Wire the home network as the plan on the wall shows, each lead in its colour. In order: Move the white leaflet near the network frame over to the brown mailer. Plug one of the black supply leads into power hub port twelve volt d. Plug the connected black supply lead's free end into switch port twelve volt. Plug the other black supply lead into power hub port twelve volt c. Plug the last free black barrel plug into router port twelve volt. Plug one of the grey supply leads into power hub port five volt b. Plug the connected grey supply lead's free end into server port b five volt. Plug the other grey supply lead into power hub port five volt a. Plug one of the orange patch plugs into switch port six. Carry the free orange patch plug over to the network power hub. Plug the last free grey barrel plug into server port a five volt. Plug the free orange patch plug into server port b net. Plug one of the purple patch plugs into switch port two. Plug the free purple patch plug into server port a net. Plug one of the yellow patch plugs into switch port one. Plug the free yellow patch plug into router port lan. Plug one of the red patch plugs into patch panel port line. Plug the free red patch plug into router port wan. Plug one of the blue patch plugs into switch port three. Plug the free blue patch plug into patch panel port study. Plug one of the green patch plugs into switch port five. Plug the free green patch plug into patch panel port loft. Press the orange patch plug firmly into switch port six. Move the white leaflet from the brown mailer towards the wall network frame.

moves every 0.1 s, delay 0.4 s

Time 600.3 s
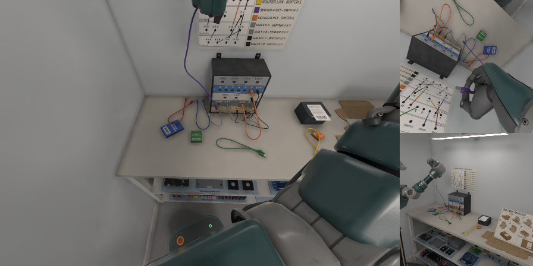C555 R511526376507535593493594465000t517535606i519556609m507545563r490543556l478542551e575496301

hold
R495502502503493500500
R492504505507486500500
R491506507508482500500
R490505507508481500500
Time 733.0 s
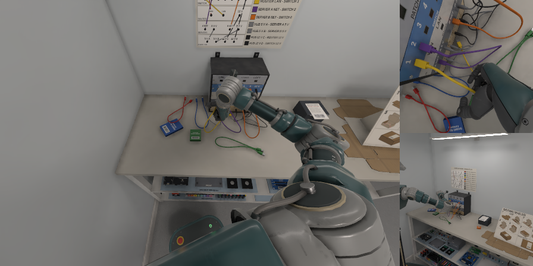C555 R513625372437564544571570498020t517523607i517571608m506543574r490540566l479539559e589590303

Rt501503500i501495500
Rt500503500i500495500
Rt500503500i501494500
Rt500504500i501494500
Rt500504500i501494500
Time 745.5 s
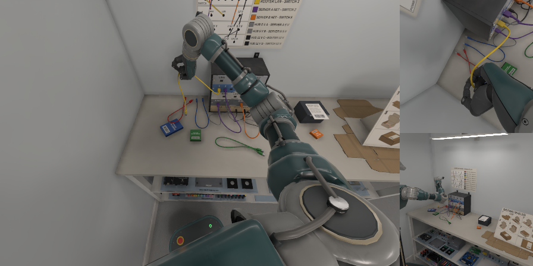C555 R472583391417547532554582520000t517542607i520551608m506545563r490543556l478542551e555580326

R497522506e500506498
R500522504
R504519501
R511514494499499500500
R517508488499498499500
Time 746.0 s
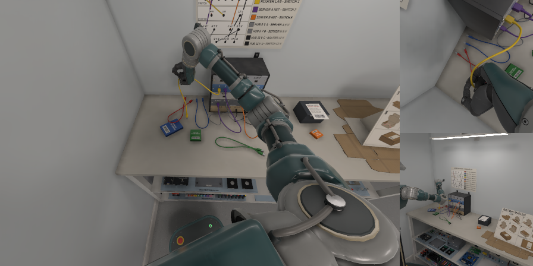C555 R471593395417547532554582520000t517542607i520551608m506545563r490543556l478542551e553583325

R521505484499497499500
R520505483
R520505483498498500500
R520505483498498499500
R520505484498497499500
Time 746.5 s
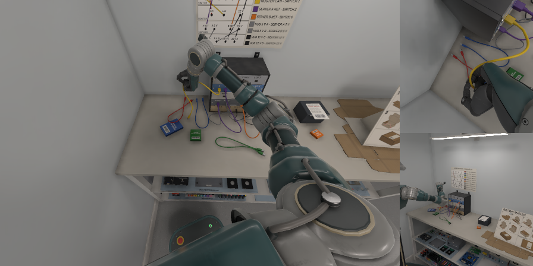C555 R476601394417547530554582520000t517542607i520551608m506545563r490543556l478542551e558586323

R520505483
R520505484499498500500
R519507483498497499500e523497488
R519509484498496498500
R518510484498495497500
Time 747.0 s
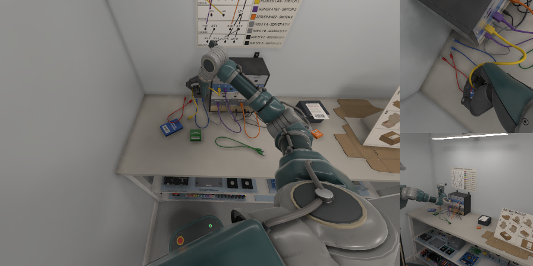C555 R486604385416549525554582520000t517542607i520551608m506545563r490543556l478542551e569588317

R518511484498495497500
R517512485498495497500
R516513485498495497500
R516513485499494496500
R516512485499494496500
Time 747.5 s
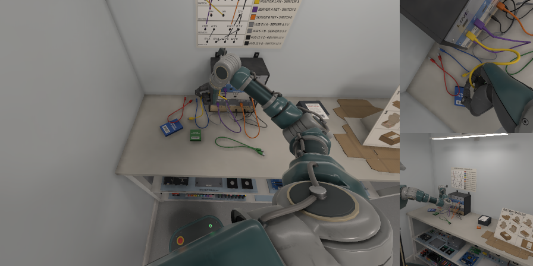C555 R496609377417552518555581521000t517542607i520551608m506545563r490543556l478542551e580587311

R516512485498494497500
R516513484498494497500
R516514485498495496500
R514515485499496497500
R512516486
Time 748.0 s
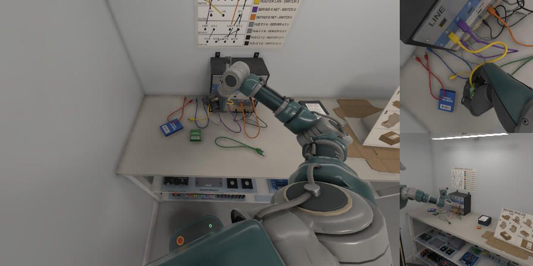C555 R505615370418557509558578524000t517542607i520551608m506545563r490543556l478542551e589586305

R511516486
R510516486
R510517486
R510517487
R508514488
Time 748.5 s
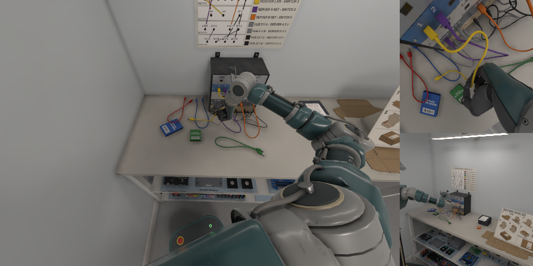C555 R513624363420560502559577526000t517542607i520551608m506545563r490543556l478542551e596583299

R506511491
R502506494
hold
hold
hold
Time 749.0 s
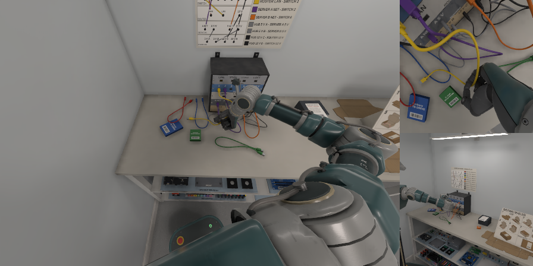C555 R517632357420560502559577526000t517542607i520551608m506545563r490543556l478542551e602580293

R500499499
hold
hold
hold
hold
hold
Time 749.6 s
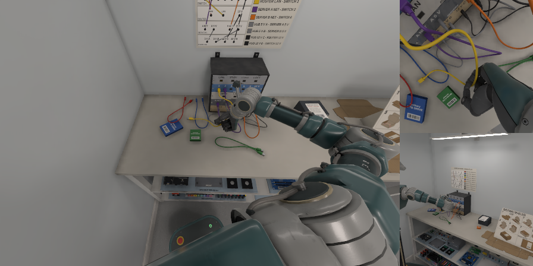C555 R518633356420560502559577526000t517542607i520551608m506545563r490543556l478542551e603580292

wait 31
R499502495500499498500
R499505491500497496500
R498507487500495495500
R498508485500494494500
R499508484500494493500
R499508484499494493500
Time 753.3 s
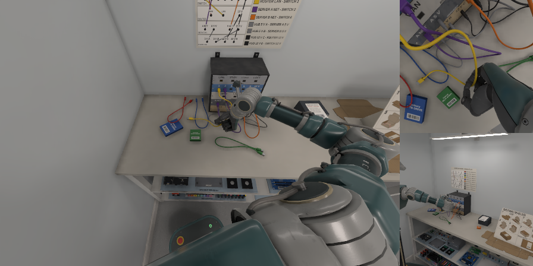C555 R518633355421561502559576526000t517542607i520551608m506545563r490543556l478542551e603580292

R498509484499494493500
R498509484500494493500
R498507486500495494500
R499505490500496496500t504519486i504482486
R499502494t502510498i501491499m500500503r500499502l500499501
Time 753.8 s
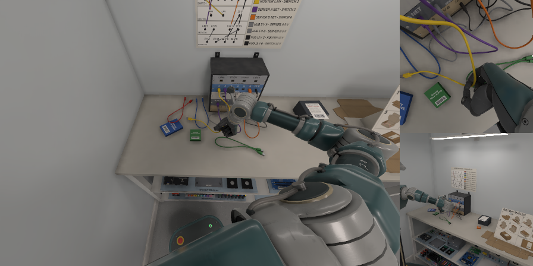C555 R518638348428569494564570532000t517542607i520551608m506545563r490543556l478542551e602581293

Rt501487514i497516515m500499506r500499504l501499503
Rt499465517i496537517r500498508l501497506
Rt498466512i497538510m500499508l501498507
Rt498474504i499533501m500500506r500499505
Ri500521498
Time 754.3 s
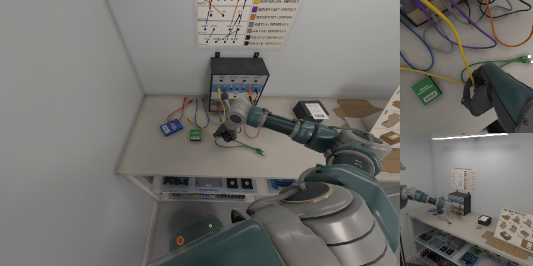C555 R518641343435575489567564537000t517542608i519550609m506545563r490542556l478542551e601582293

Ri500513498
R500499499i500505499m500500501r500500501
R503494498i499500500
R507488498i499496500
R511481497i499494501
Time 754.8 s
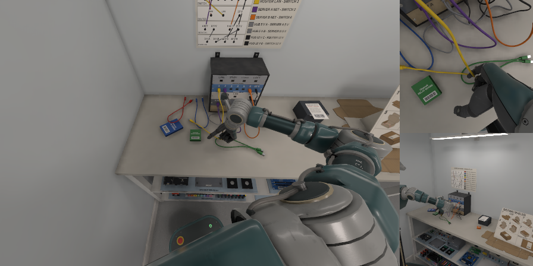C555 R518641342435575489567564537053t515504625i515599625m506543573r490540565l479539559e601582293

R514477498i500494501
R514475498i500495501
R514475498500499499500i500495501
R512474499502497497500
R511473501505495494500
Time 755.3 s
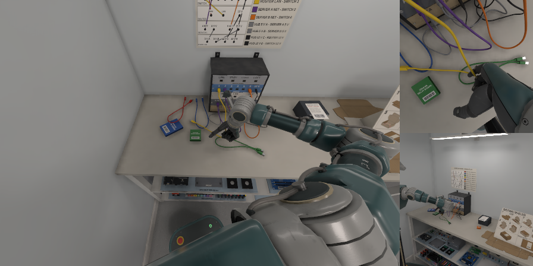C555 R521637342435575489567564537055t515502625i515599624m506543574r490540566l479539559e604578292

R508471504508493492500i500499500
R506470505510491490500
R505470505511490489500
R505472505511490489500
R504477504509491490500
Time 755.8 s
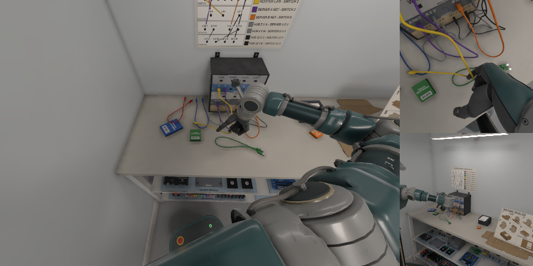C555 R528624342438578489568560541051t515502625i515593626m506543574r490540566l479539559e608567290

R503482502506493492500
R501490501503496496500
hold
R499499499501500500500
hold
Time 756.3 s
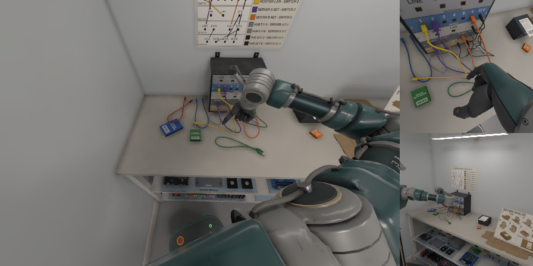C555 R532611346455589495569539561051t515502625i515592626m506543574r490540566l479539559e608565291

hold
hold
hold
hold
Rt500499500i500501500
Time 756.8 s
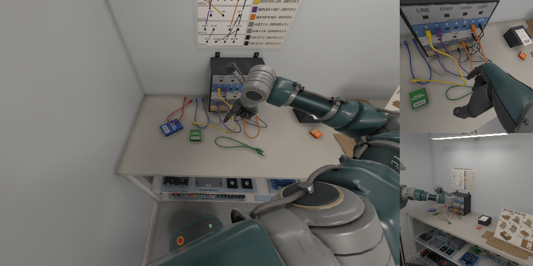C555 R532608346458591496568534565051t515502625i515592626m506543574r490540566l479539559e608565292

Rt500495500i500505500
Rt500491499i500510499
Rt500489498i500511498
Rt500491498i500508498
Rt500494499
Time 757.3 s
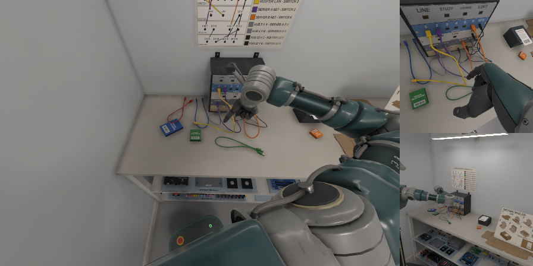C555 R532608346458591496568534565051t515502625i515592626m506543574r490540566l479539559e608565292

hold
hold
hold
R489499499501496498500t500510502i500489502
R477497500502491496500t500516502i500483502e483520518
R464495504506489497500t500515501i500484501
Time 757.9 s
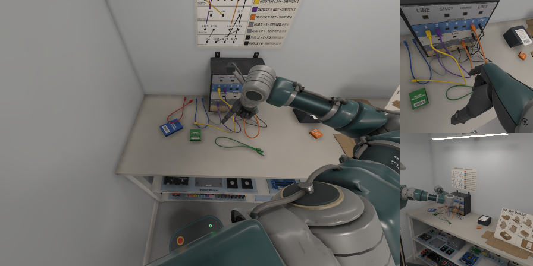C555 R532608346458591496568534565073t515487623i515606624m506543574r490540566l479539559e608565292

R459492510510491500500t500510500i500488500
R455493516514494503500t500510500i500489500
R455495522516496506500t500512500i500488500
R462506524516495508500t500511500i500488500
R473519524515492508500t500509500i500488500
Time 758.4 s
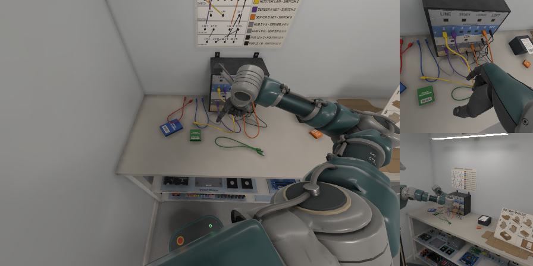C555 R522607348462592497561528574047t515504625i515588625m506543574r490540566l479539559e602572298

R486531522514490507500t500509500i500494500
R495539520512489506500t500509500i500496500
R500543520510488506500t500507498i501490498m500500499r500500499
R501544519509489505500t500501500i500498500m499500500r501500500e512504484
R501541517509490505500t500505499i500495499m499500500r501500500
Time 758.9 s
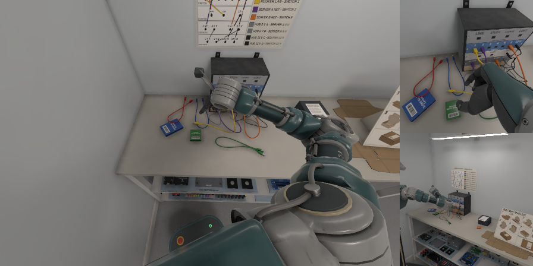C555 R504610360451586515549513586023t515519625i515569626m506543574r490540566l479539559e591584304

R502538514508491504500t501515496i502488496m500500498r500500498l500501498
R502535508t500501500i500503500m501500500r499500500l500500501
R502532503502498501500m500500501l500500501
R500525500t499492502
R501519499i499503501
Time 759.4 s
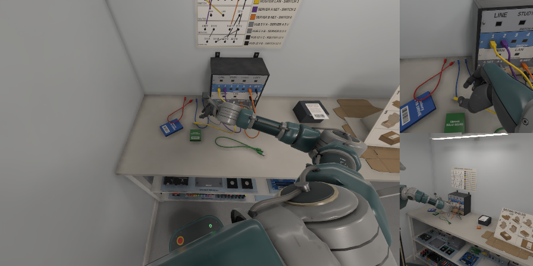C555 R502631371440578518531502595010t515528624i516562625m506543574r491540566l479539559e595588297

R500510499
hold
hold
hold
R488506502500500502500t500503499i500496499
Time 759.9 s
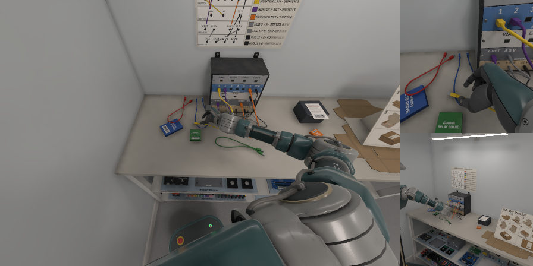C555 R503644372438577518528500596013t515527624i515567625m506543574r490540566l479539560e594594294

R478513505501499503500t501508498i501492498m500500498r500500498l500500498
R479515504501499503500t500502500i500498500m501500500r501500500l501500500
R489513502t501505499i501495499m500500499r500500499l500500499
R496511499t499496501i499504501m500500501r500500501l500500501
R499510498
R500505499
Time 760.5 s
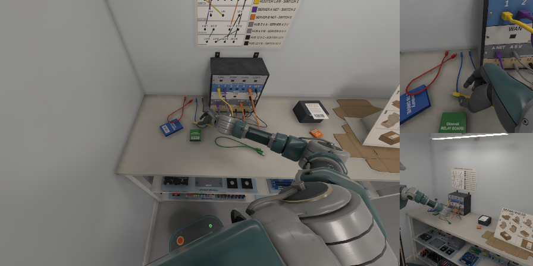C555 R498647374436575518527500596008t515530623i516563625m506543574r490540565l479539559e590599294

R500502499
hold
hold
R499499499
Re501496503
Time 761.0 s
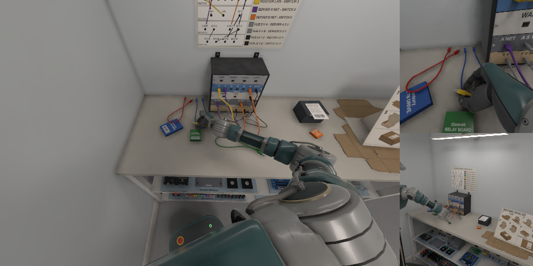C555 R496652374435574518527500596011t515529624i515565625m506543574r490540566l479539559e586603293

hold
hold
hold
Rt500505500i500495500
hold
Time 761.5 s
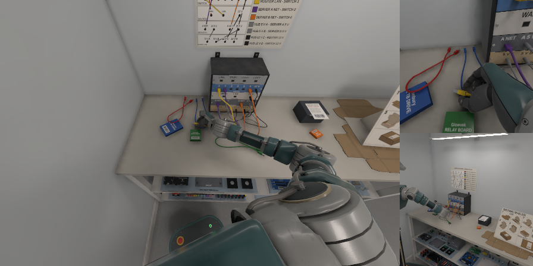C555 R495653374435574518527500596011t515528624i515565625m506543574r490540566l478539560e586603294

Ri501495500
Rt500504500i500495500
Ri500495500
Rt500504500i501494500
Rt501504499i501494498
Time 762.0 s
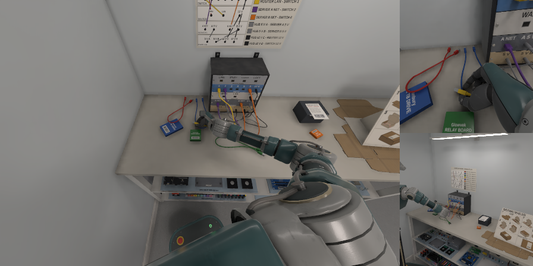C555 R496653374435574518527500596006t515531624i515561626m506543574r490540566l478539560e586602294

Rt502515495i503484494m500500498r500500498l500500498
Rt503525491i505475489m500500497r500500497l501500497
Rt503527489i505474487m500500497r500500497
R500497499m500500497r500500497l501501497
R500492499m500500497r500500497
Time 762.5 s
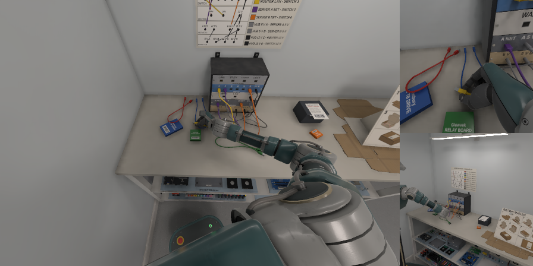C555 R496653374435574518527500596001t515534625i516556626m506543574r490540566l478539560e586602294

R500486498i505475488m500500497r500500497l500500498
R500484497m500500497r500500497l500500498
R500485497
R501487497m500500497r500501497l500501498
R501490497
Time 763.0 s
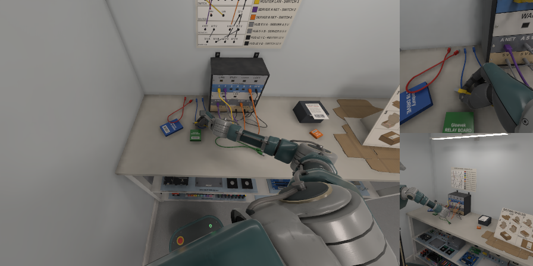C555 R496652374435574518527500596000t515535624i516554625m506544569r490540562l479540555e587602294

R500495498m500500497l500501498
Rm500501498r500501499
hold
hold
Rr499501499
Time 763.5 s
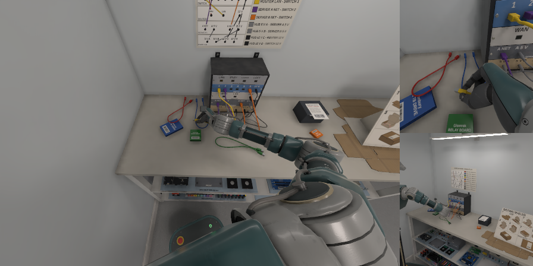C555 R496645374436574518527500596000t515536624i516555626m506544565r490541558l479541552e589599295

hold
R500497497501504501500t504531485i506469483
R502494494502511502500t504533484i507467482m500500499r500501500
R503491490503516503500
R504490489504519503500i507467481
R505489489504519503500e492517489
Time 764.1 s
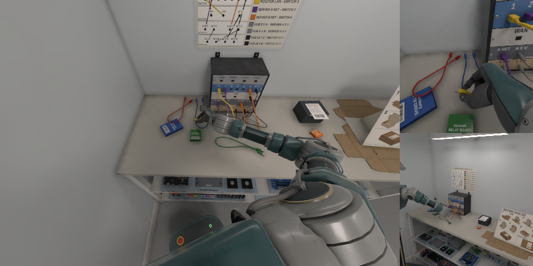C555 R496645374436574519528500596000t515536624i516555626m506545563r490542556l478541551e589599295

R505489488504519502500e490516490
R506487488504519502500e488516491
R506487487504519503500e486518490
R507486488504519503500e484518492
R507486488504519502500e482517493
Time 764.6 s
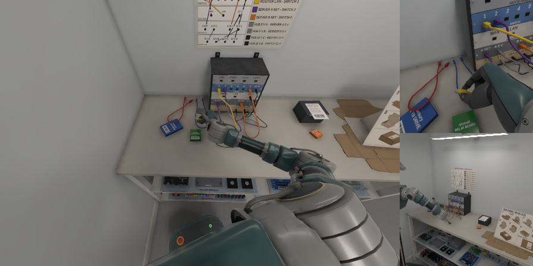C555 R499639370441569541554497584000t514537624i516555626m506545563r490543556l478541551e586606289

R507485489504520502500e480516495
R507485490505520502500
R510481492500515501500
R515475495492505499500
R521468497485496498500
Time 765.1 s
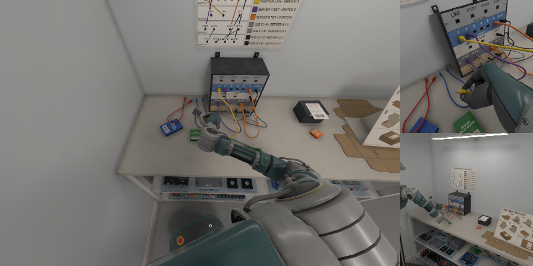C555 R503632366456564563579495561000t514537624i516555626m506545563r490543556l478541551e579615285

R525463498483493499500e523475518
R526461499482492500500e522472519
R525463500482492501500e518474517
R522470500484495504500e514481510
R518479500489500509500e511489502
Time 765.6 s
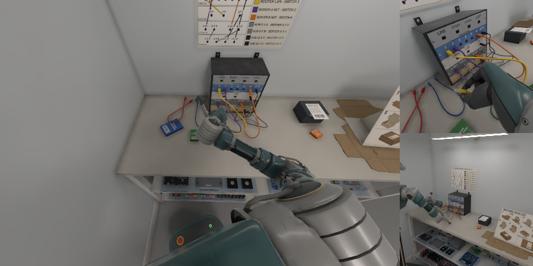C555 R512621363464571561586500551000t514537624i516555626m506545563r490543556l478541551e576616286

R516488500494505513500e508498493
R514494499497508515500
R513496499499510516500
R513497500500511516500
R513497501501511516500
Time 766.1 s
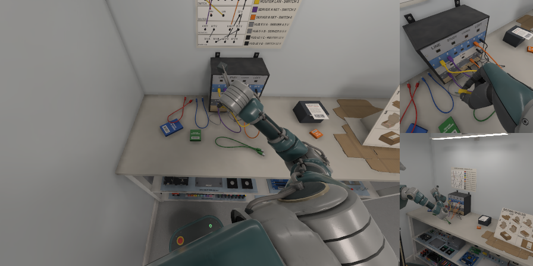C555 R523606363454580539581521554000t514537624i516555626m506545563r490543556l478541551e584606293

R513498501501511516500
R513499500501510516500
R513501500501510516500
R513502500501511516500
R512503501502511516500e491515480
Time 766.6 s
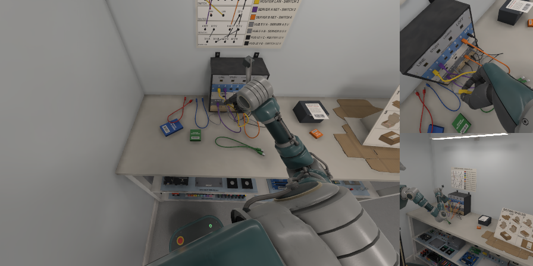C555 R529604364440565547580545540000t512537624i516555626m506545563r490543556l478541551e585610285

R511503501502511516500e490515480
R510504501502511516500e486515480
R508504501502511515500e485515482
R506504501502509512500
R505504500502507510500
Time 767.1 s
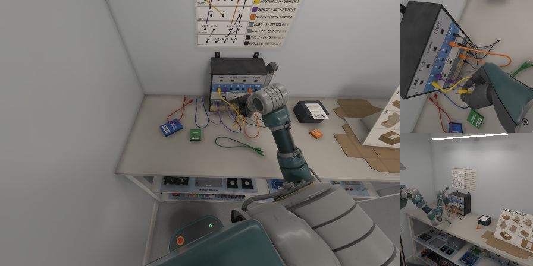C555 R536604365434545560570566527000t512537624i516555626m506545563r490543556l478541551e581618275

R504503500502507509500
R505505501500506511500
R509508504496504514500
R510511506494502515500
R508510505494501513500
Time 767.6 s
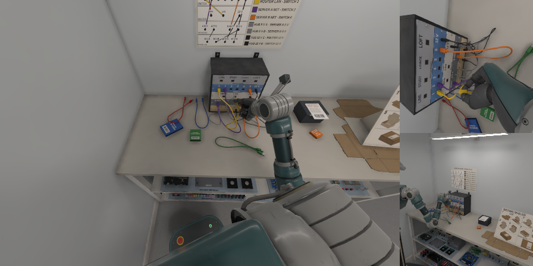C555 R540606367436528572556580519000t512537624i516555626m506545563r490543556l478541551e574625267

R506509504495501511500
R505508503496501510500
R505509503497501510500
R505510504497501511500
R505511504497502511500
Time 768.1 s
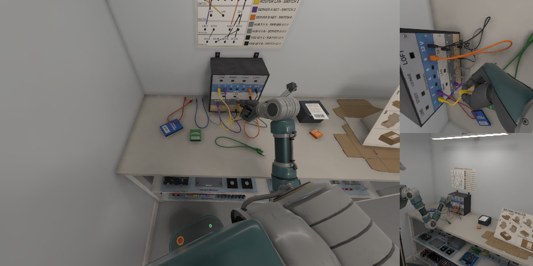C555 R544610369435519574538592510000t510537623i516554625m506545563r490543556l478541551e569628266

R505511504497502510500
R504511504497501510500
R504510504497501511500
R503509504498501511500
R503509503498501510500
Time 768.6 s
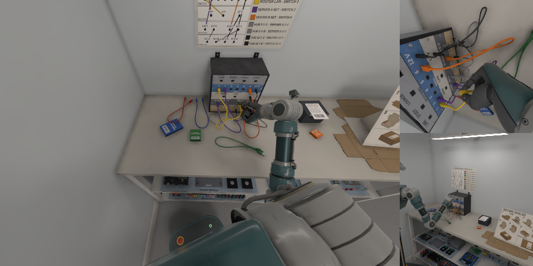C555 R547615372434511575520598503000t509537623i516554625m506545563r490543556l478541551e565629266

R503511506498501510500
R502514511498502511500
R500514517499502509500
R496511521499502505500
R493507521499502502500
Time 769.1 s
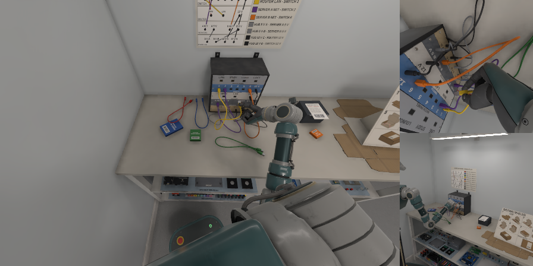C555 R549620375434502575501600498000t509537623i516554625m506545562r490543556l478541551e562630267

R493504517
R495502510
hold
hold
hold
